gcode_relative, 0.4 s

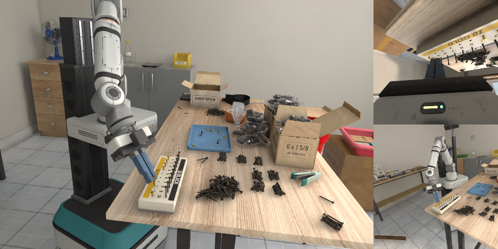R 593 -407 64, 65 -5 -75, 9 100 1, 2. Base. Camera 969 -876 412, -48 81 -33, 85 52 4

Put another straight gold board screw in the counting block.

G91 G1 X0.7 Y0.5 Z-6.0 A0.0 B0.0 C0.0 S0.4
